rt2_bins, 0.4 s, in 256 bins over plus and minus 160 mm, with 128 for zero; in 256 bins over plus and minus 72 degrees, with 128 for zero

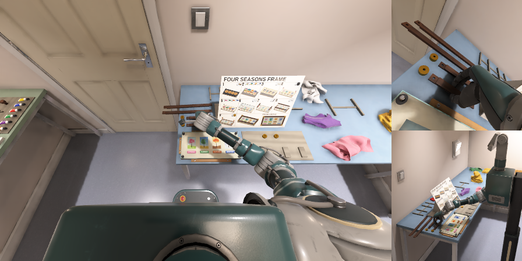R 534 -19 797, 1 0 -100, 100 3 1, 16, tips 15 30 125, 24 61 126, 6 61 126, -10 40 66, -22 39 60. Base. Head 0 62. Camera 118 -2 1495, 47 0 -88, 0 -100 0

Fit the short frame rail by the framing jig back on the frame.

0 125 130 164 128 128 129 255 128 133 126 128 124 126 127 125 126 128 128 124 129 129 125 128 128 128 128 128
